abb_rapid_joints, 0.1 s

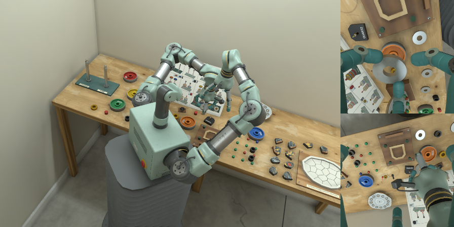R joints 130 3 -87 81 -95 125 129, 396 41 392, -2 2 -100, 0 100 2, 142, tips 0 -82 147, 71 41 147, -71 41 147. L joints 110 42 -91 120 -108 113 -85, 413 156 210, -1 2 -100, -60 -80 -1, 48, tips 0 30 136, 30 -13 136, -30 -15 136. Torso joints 362. Base. Camera -437 -843 1409, 38 60 -70, 89 -45 10
T_ROB_R: MoveAbsJ [130.2,3.3,-86.5,80.9,-94.5,125.2,128.9], vmax, fine, tool0;
T_ROB_R: g_MoveTo 142.1;
T_ROB_R: Set_thumb [0.0,-81.9,146.7];
T_ROB_R: Set_index [70.7,40.8,146.7];
T_ROB_R: Set_middle [-70.7,40.8,146.7];
T_ROB_L: MoveAbsJ [110.4,41.5,-91.5,120.4,-108.3,113.4,-85.0], vmax, fine, tool0;
T_ROB_L: g_MoveTo 47.6;
T_ROB_L: Set_thumb [0.0,29.7,136.3];
T_ROB_L: Set_index [29.9,-13.1,135.8];
T_ROB_L: Set_middle [-29.7,-14.5,135.9];
Set_torso [362.4];
Set_base [0.0,0.0,0.0];

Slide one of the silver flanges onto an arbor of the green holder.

T_ROB_R: MoveAbsJ [130.7,3.1,-86.0,81.7,-94.4,125.2,129.8], vmax, fine, tool0;
T_ROB_R: Set_thumb [0.0,-81.8,146.7];
T_ROB_R: Set_index [70.7,40.8,146.8];
T_ROB_L: MoveAbsJ [110.6,42.1,-91.0,121.5,-108.2,113.4,-84.3], vmax, fine, tool0;
T_ROB_L: g_MoveTo 33.1;
T_ROB_L: Set_thumb [0.0,29.6,136.3];
T_ROB_L: Set_index [21.1,-12.0,133.3];
T_ROB_L: Set_middle [-20.8,-12.7,133.2];
Set_base [-26.7,26.9,2.5];
